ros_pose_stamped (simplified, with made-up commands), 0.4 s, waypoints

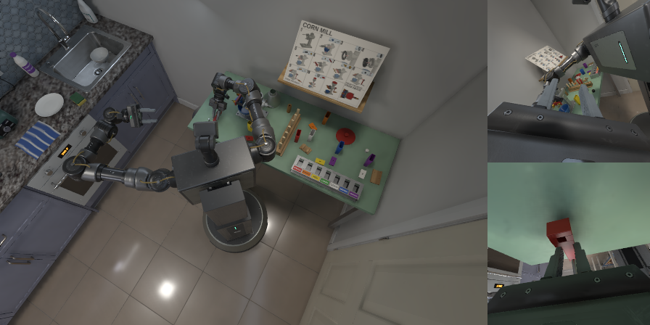R 550 -78 36, -41 40 -82, -70 -72 0, 22. L 393 223 431, -32 -95 0, -64 21 -74, 41. Base. Camera -421 -53 1489, 38 -7 -92, -29 -96 -5
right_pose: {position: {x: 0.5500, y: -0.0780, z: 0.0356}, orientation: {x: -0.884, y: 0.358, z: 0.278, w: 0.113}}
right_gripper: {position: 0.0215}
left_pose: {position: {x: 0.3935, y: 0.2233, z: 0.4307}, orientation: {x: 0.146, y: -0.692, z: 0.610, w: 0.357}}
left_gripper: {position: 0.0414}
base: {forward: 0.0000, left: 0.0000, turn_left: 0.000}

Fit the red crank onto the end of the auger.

right_pose: {position: {x: 0.5199, y: -0.0862, z: 0.1792}, orientation: {x: -0.947, y: 0.186, z: 0.185, w: 0.187}}
right_gripper: {position: 0.0000}
left_pose: {position: {x: 0.3938, y: 0.2234, z: 0.4306}, orientation: {x: 0.146, y: -0.692, z: 0.610, w: 0.357}}
